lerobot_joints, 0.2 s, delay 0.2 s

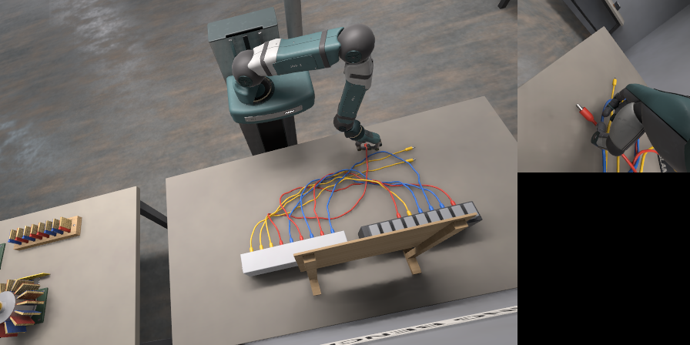R joints -69 65 122 -44 -16, 207 407 843, 16 -3 -99, 14 99 -1, 6, tips 18 32 106, 18 62 108, 7 43 74. Torso joints 817. Base. Camera 799 75 2004, -45 -11 -89, 12 98 -18
{"j1.pos": -69.4, "j2.pos": 65.3, "j3.pos": 121.5, "j4.pos": -44.5, "j5.pos": -15.5, "grip.pos": 6, "thumb_x.pos": 17.8, "thumb_y.pos": 31.9, "thumb_z.pos": 106.4, "index_x.pos": 17.8, "index_y.pos": 62.0, "index_z.pos": 107.9, "middle_x.pos": 6.6, "middle_y.pos": 43.3, "middle_z.pos": 74.2, "t1.pos": 817.2, "forward.pos": 0.0, "left.pos": 0.0, "turn_left.pos": 0.0}

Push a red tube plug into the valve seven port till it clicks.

{"j1.pos": -69.4, "j2.pos": 69.6, "j3.pos": 118.5, "j4.pos": -45.9, "j5.pos": -15.5, "grip.pos": 6, "thumb_x.pos": 17.7, "thumb_y.pos": 31.4, "thumb_z.pos": 106.4, "index_x.pos": 18.1, "index_y.pos": 62.0, "index_z.pos": 107.4, "middle_x.pos": 6.6, "middle_y.pos": 43.3, "middle_z.pos": 73.5, "t1.pos": 817.2, "forward.pos": 0.0, "left.pos": 0.0, "turn_left.pos": 0.0}
